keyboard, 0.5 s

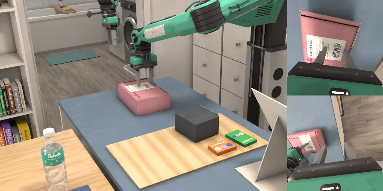R -169 447 1703, 5 99 -13, -39 14 91, 53. L -22 588 1532, 1 100 0, 91 -1 40, 50. Base. Camera 676, -2 39 92, 100 5 0

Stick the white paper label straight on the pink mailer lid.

R> d1 L> a8 f13 s4
